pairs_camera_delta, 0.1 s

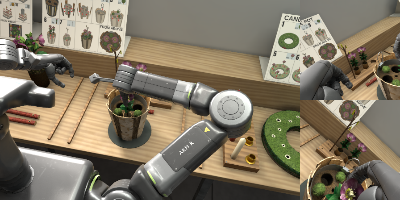R -86 -3 933, -6 68 73, 7 -72 69, 29, tips 15 25 124, 23 69 125, 6 69 125, -10 42 58, -22 41 52. L -299 -75 897, 34 67 66, -45 73 -51, 22, tips 15 -21 124, 15 -72 125, 6 -43 74, -10 -41 66, -21 -39 59. Base. Camera 1796, 6 -68 -73

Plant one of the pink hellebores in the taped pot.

R: position x=+0 y=+0 z=+0 rotation rx=-0.1 ry=+0.0 rz=+0.0 grip=+5 thumb thumb_x=+0 thumb_y=-3 thumb_z=+0 index index_x=+0 index_y=+3 index_z=+1 middle middle_x=+0 middle_y=+2 middle_z=+0 ring ring_x=+0 ring_y=+0 ring_z=-1 little little_x=+0 little_y=+0 little_z=+0 | L: position x=+0 y=+0 z=+0 grip=-1 thumb thumb_x=+0 thumb_y=+0 thumb_z=+0 index index_x=+0 index_y=+0 index_z=+0 middle middle_x=+0 middle_y=+0 middle_z=+0 ring ring_x=+0 ring_y=+0 ring_z=+0 little little_x=+0 little_y=+0 little_z=+0 | base forward=+0 left=+0 turn_left=+0.0
